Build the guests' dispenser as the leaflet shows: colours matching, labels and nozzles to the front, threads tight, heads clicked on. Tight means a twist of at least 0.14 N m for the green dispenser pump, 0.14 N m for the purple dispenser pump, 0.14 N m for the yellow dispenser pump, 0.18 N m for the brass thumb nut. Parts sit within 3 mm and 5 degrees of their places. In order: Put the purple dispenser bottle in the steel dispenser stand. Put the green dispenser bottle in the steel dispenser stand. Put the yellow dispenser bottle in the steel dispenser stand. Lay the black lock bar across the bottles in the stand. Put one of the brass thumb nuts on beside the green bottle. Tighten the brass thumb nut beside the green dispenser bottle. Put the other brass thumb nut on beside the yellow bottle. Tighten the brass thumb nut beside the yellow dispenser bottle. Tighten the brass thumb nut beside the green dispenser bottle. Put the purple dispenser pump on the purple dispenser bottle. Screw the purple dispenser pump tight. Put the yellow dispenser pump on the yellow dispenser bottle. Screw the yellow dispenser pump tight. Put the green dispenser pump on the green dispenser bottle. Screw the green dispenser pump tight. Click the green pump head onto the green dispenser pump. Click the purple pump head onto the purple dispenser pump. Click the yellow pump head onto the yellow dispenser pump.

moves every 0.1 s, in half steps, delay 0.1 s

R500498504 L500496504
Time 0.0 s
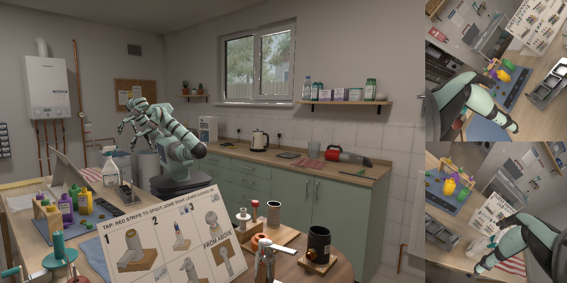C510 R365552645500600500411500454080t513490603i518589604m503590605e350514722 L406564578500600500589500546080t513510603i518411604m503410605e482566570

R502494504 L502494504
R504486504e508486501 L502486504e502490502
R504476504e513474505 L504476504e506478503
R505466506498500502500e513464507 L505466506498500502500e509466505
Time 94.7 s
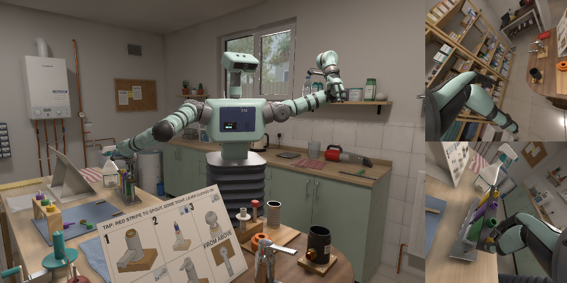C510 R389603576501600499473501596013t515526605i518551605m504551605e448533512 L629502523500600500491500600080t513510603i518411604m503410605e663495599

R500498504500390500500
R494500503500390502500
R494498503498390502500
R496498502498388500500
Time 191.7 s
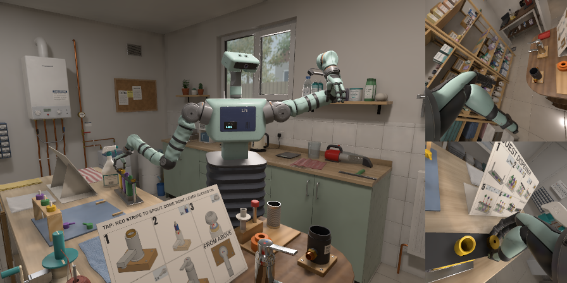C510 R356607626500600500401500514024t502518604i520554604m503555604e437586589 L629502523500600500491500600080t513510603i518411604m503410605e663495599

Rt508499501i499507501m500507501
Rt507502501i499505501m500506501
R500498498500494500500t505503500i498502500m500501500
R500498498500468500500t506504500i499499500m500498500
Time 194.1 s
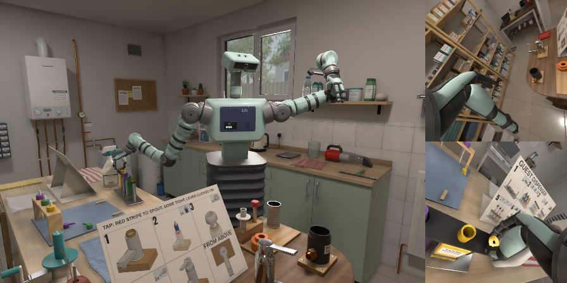C510 R356607626501600499401500484017t511521604i519550605m503553605e437584598 L629502523500600500491500600080t513510603i518411604m503410605e663495599

R500496498502540502500t506527490i496482492m501488495
Rt509527490i495485494m501487495
Rt512528490i501482492
hold
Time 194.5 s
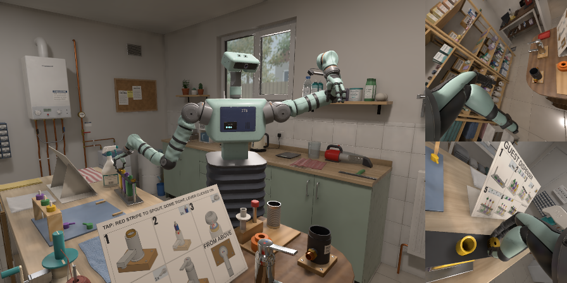C510 R356607625500600500400500508017t506521604i515549605m502553605e438586590 L629502523500600500491500600080t513510603i518411604m503410605e663495599

Rt510522494i502486494m501491496
R502496504500498498500t503508499i501495499m501497499
R502496504500496498500t499500500i499500500m500501500
R502494502500488500500t498499499i499502500m500502500
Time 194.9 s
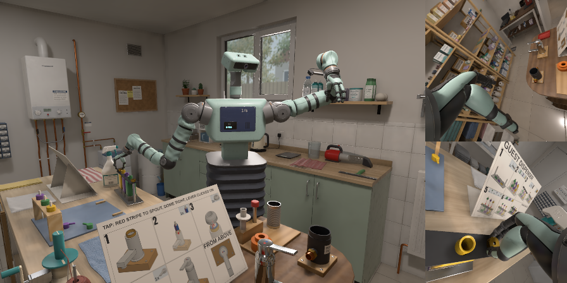C510 R356607625500600500400500507019t507520604i516550605m503553606e437586590 L629502523500600500491500600080t513510603i518411604m503410605e663495599

R502492502500478500500t499499500m500502500
R502484502500460500500t500498499i499501499m500502499
R502478502500442500500t501495500i499506500m500506500
R504482502500424500500t504496501i500509500m500506500e477478552
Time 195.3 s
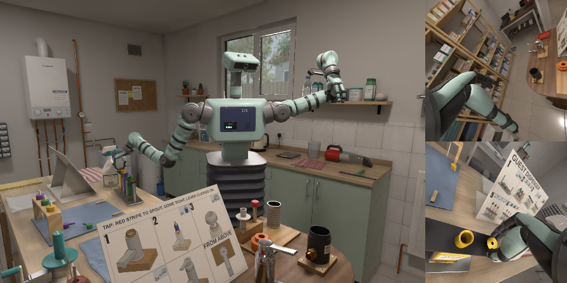C510 R356605625500600500401500484024t506518604i515553605m503556605e437585594 L629502523500600500491500600080t513510603i518411604m503410605e663495599

R504490500500412500500t505499501i502508500e470468559
R502492500498406500500t504502501i503504500m501502500e469460569
R502492502498412500500t503503500e474456579
R502494502498444500500e485470554
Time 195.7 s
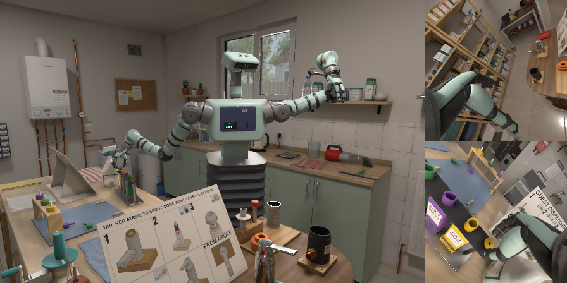C510 R357603626500600500431500428032t511516605i517561605m503561605e431579607 L629502523500600500491500600080t513510603i518411604m503410605e663495599

hold
R502496498500496500500
Rt501500500
hold
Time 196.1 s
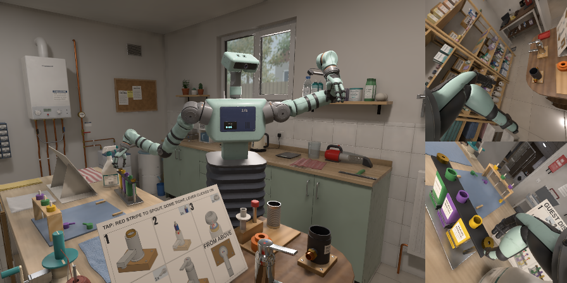C510 R357603626500600500444500417031t512517604i518561605m503561605e429575614 L629502524500600500491500600080t513510603i518411604m503410605e663495599

hold
Rt500505500i500495500m500495500
R500498498
Ri500495500m500494500
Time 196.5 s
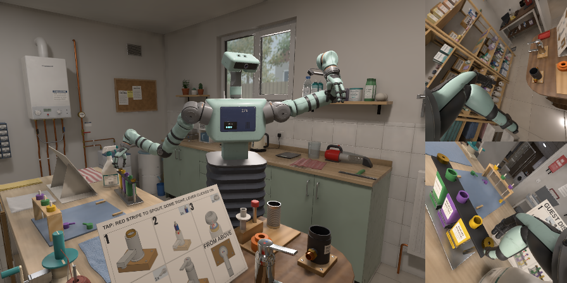C510 R357603626500600500444500417027t513519604i518559605m503559606e429575614 L629502523500600500491500600080t513510603i518411604m503410605e663495599

Rt500504500i500495500m500494500
Rt500504500i500495500
R502498498t500504500
R502502498t500502499m500498499
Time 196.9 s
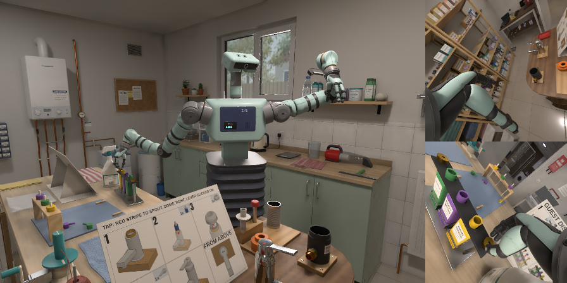C510 R357603626500600500444500417016t513524604i517553605m503553606e429575614 L629502523500600500491500600080t513510603i518411604m503410605e663495599

R500506498t501509497i500494498m500496498
R500508498t500501500i500499500m500499500
R500508498t500505499i500497499m500498500
R502512498
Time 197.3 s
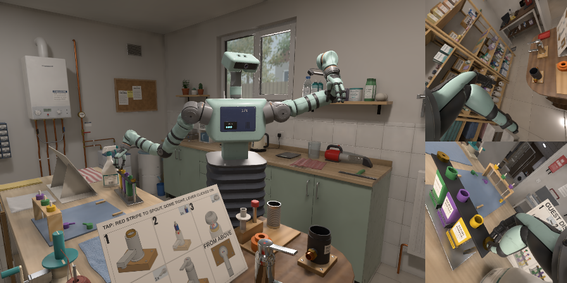C510 R357604626500600500444500417008t513530603i518550605m504550604e429575614 L629502523500600500491500600080t513510603i518411604m503410605e663495599

R502518498t500503499i500496499m500499500
Rt500504499
Rt501504499m500498500
Rm500499500
Rt501503500
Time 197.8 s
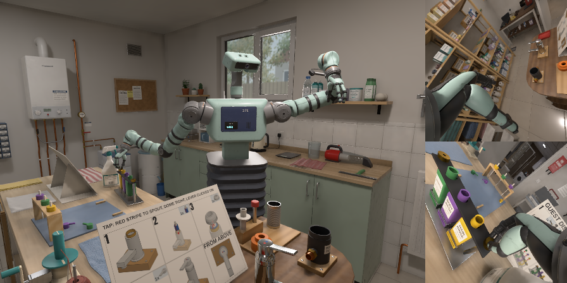C510 R357604626499600500444500417007t512531603i518550605m503550604e429575614 L630502523500600500491500600080t513510603i518411604m503410605e663495599

Rt501502500i500497499
R498522498t501500500i500498499m500501500
R498524498t500497501i500501500m500503501
R498528498500508498500t500495502i500503500m500504501
R498530498500520498500t500494503m500504502
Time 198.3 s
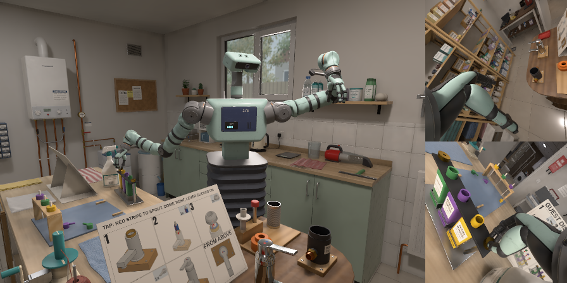C510 R357604626499600500444500417007t512531602i518551605m503550604e429575614 L631502523500600500491500600080t513510603i518411604m503410605e663495599

R498532498498534498500t501492503m500504502
R496534496498546498500t501491503i500502500m500504502e529532465
R494534497500554498500t503489503m500504502e530534455
R494534497500552498500t504488504m500505503e530532457
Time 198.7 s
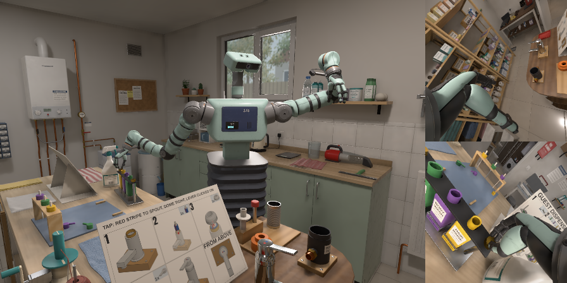C510 R357604626499600500426499433008t510531602i518553605m504551604e432579610 L631502523500600500491500600080t513510603i518411604m503410605e663495599

R496534496498532498500t505488504i500500501
R498534498498512498500t505495502i500499500m499502501
Rt505502500i500496499m499500500
hold
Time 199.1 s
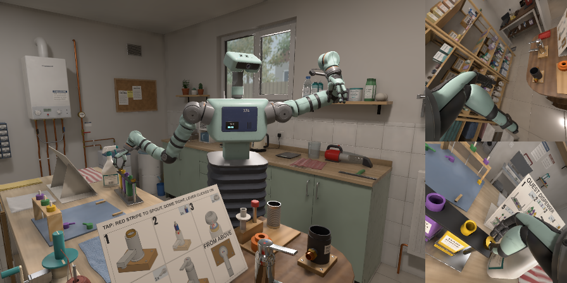C510 R357604626499600501411499454010t508530603i518554605m504552604e435582605 L631502523500600500491500600080t513510603i518411604m503410605e663495599

R498534498498502498500t505501501
R496538496498512498500t505503500m500499500
R496540496498524496500t505504500i499496499m500498500
R496542496498536496500
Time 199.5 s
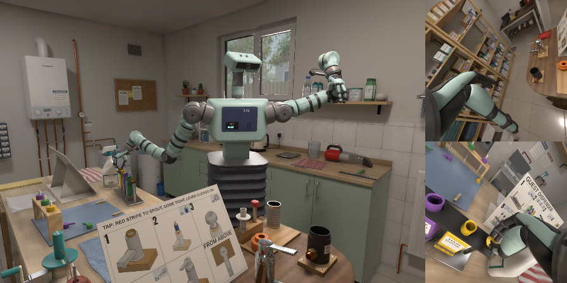C510 R357604626498600501410499457009t507531602i518552605m503552604e435583604 L631502523500600500491500600080t513510603i518411604m503410605e663495599

R496544496498546498500t506504500
R494544497498552498500e523520450
R494544497498552496500
R494544499498548496500
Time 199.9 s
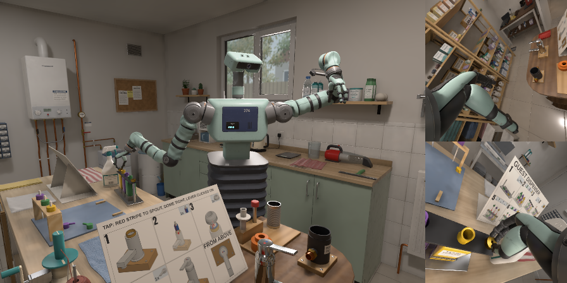C510 R357604625498600501401498489006t503532601i518552604m503551603e438585596 L631502523499600500491500600080t513510603i518411604m503410605e663494599

R496544500498540496500t511502502i499498500
R496542500497522494500t512501502i499500500
R496542500495508494500t512500503m500501502
R498542502496502496500t513498503
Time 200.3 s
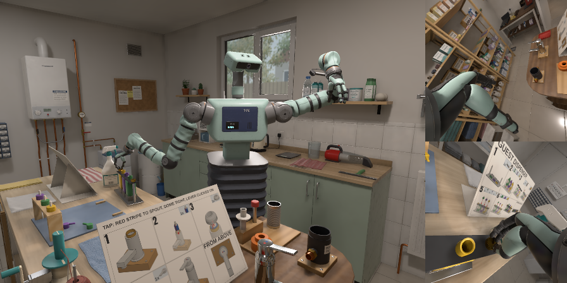C510 R356604625498600502401498516004t500533600i518551604m503550602e438586589 L631502522500600500491500600080t513510603i518411604m503410605e663494599

Rt513497503i500501500
R496540500t510497503m500502502
R496530500t510493504i500504501m500505503
R498518500t509486504i500510501m500511503
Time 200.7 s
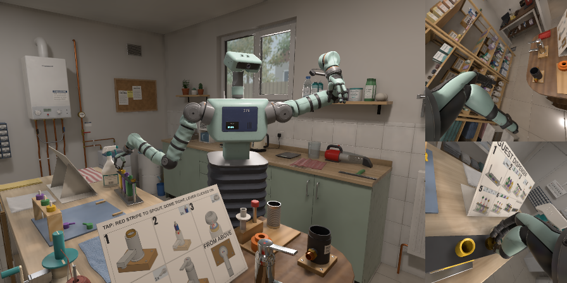C510 R357604625499600501401498517004t501534600i518551604m504550602e438586589 L631502523500600500491500600080t513510603i518411604m503410605e663494599

R498504500t508481504i500513501m500512503
R498494498t507479504i500511501m499513503
R500488498t510481503i500506500m499515502
R502484498t506493501m500509501
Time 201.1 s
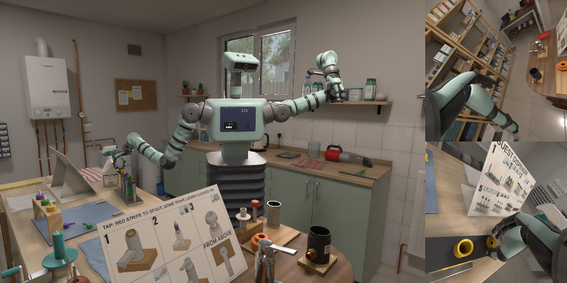C510 R356604625500600500401500517033t508517604i518564606m504561605e437586588 L629501524500600500491500600080t513510603i518411604m503410605e663495599

R510488495500504500500t503498500m500503500
R516494494500506500500m500499500
R518498496500506500500
R514500497500506500500
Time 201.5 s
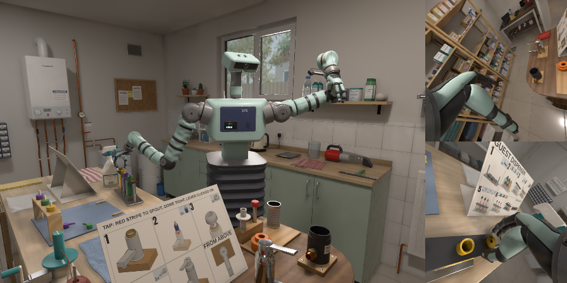C510 R358602625500600500402500520041t513513604i518565605m503566605e437586587 L629502523500600500491500600080t513510603i518411604m503410605e663495599

R508500497
R502500498
hold
hold
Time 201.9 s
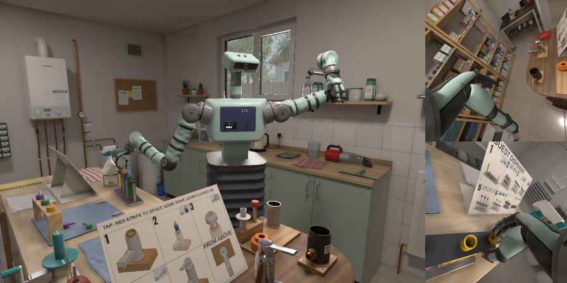C510 R360603624500600500402500522040t513513604i518566605m503566605e439587585 L629502523500600500491500600080t513510603i518411604m503410605e663495599

R500498500
R500502500
R500506500
R500508498
R500512498
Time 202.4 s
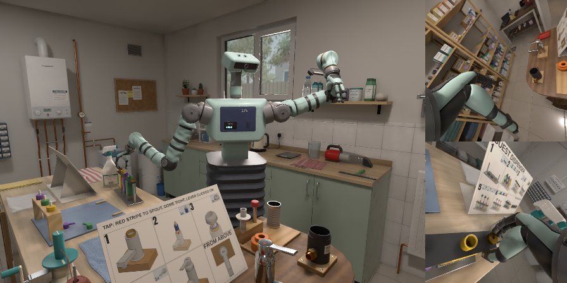C510 R360604625500600500402500522040t513513604i518566605m503566605e439587586 L629502523500600500491500600080t513510603i518411604m503410605e663495599

R500518498
R500524498
R500530498
R500534498m501500503
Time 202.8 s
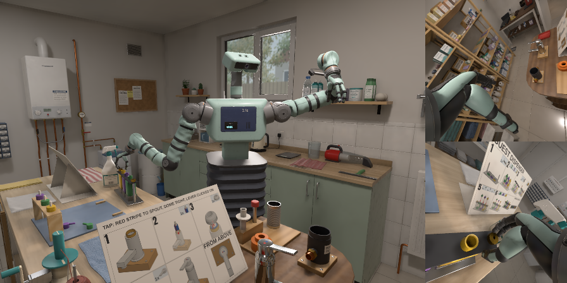C510 R360604625498600500402498522040t513513604i518566605m503566603e440587586 L630502523500600500491500600080t513510603i518411604m503410605e663495599

R500538498
Rm501500505
R500536498i499500500m500500506
hold
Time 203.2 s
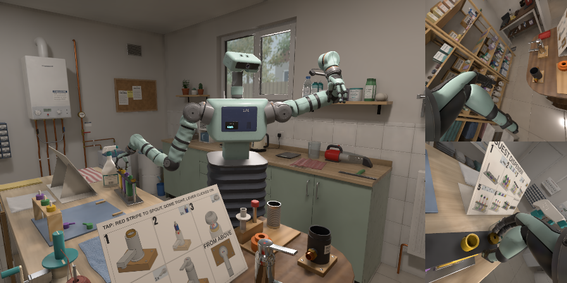C510 R360605625496600501403496522041t513513604i518566605m504566602e441588587 L631502523500600500491500600080t513510603i518411604m503410605e663495599

R500536498497500490500m500500506
Rm500501507
R504536500m501500507
R506538501
R506540503i500499501m500501507
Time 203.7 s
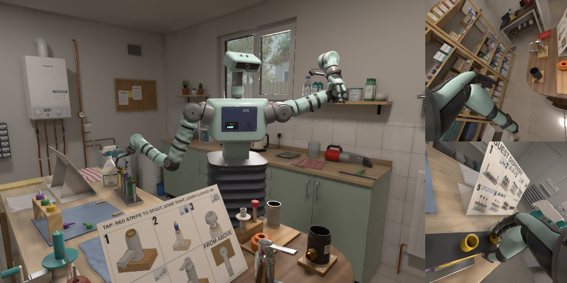C510 R360604625495600502403495522040t513513604i517566605m504566603e442588587 L630502523500600500491500600080t513510603i518411604m503410605e663495599

R505544506
R505548508
R505550510
R503552514
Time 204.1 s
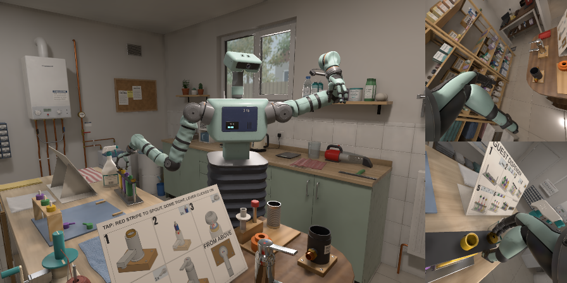C510 R360604625494600502403494522041t513513604i518566606m505567605e442588587 L631502522500600500491500600080t513510603i518411604m503410605e663495599

R503554514i500498499
R490506505500500498500
Ri500499499
Rm498501502
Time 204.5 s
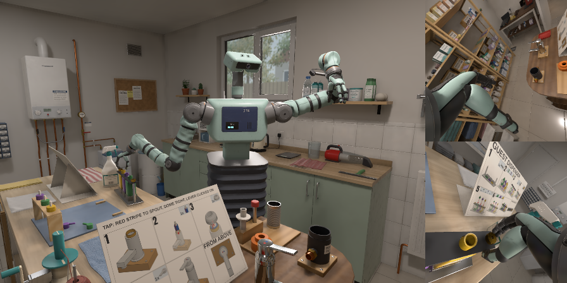C510 R359604625492600503403491521040t513513604i518564605m504566609e443588588 L630502522500600500491500600080t513510603i518411604m503410605e663495599

Ri500501500m499501499
Rm500501497
hold
R502488496500500498500t500504500i500497500m500486497
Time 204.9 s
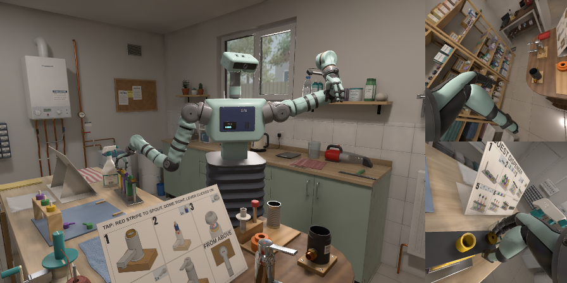C510 R358606626494600502403494521041t513513604i518565605m503567608e443588588 L629501524500600500491501600080t513510603i518411604m503410605e663495599

R491476495497500492500t500510500i500500501m500489498
R483472496495488488500t500512500i500501500m500494498
R488484497497448492500t500511500i500502500m500501499
R496494500500412496500t500502499i500493499m500496499
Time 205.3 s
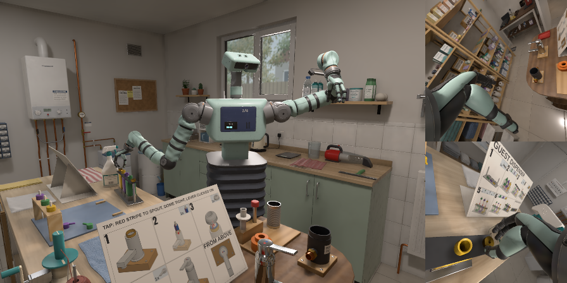C510 R357601625500600499401500512027t513522604i518566606m503558605e438586588 L629502523500600500491500600080t513510603i518411604m503410605e663495599

R502496502500398500500t500497500i500499500m500498500e477478573
R504494502498396502500t500502500i500495500m500495500e476468581
R504494502498396502500t500502500i500492500m500496500e477458593
R504498502498408500500t500503500i500489500
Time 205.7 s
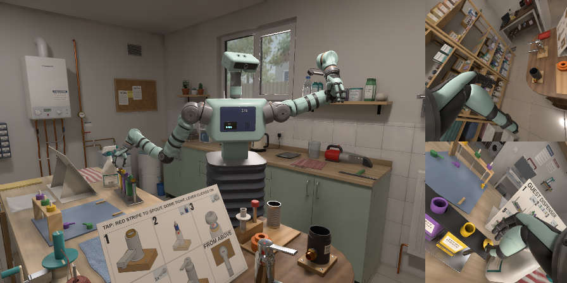C510 R357601625500600500420500440022t513524604i518562605m503555605e433581604 L629502524500600500491500600080t513510603i518411604m503410605e663495599

R502502500498448500500t500502500i500495500m500498500
R500508498i500498500m500499500
R500512496t501512496i500493497m500496498
R502514498t500501500i500498500m501500500
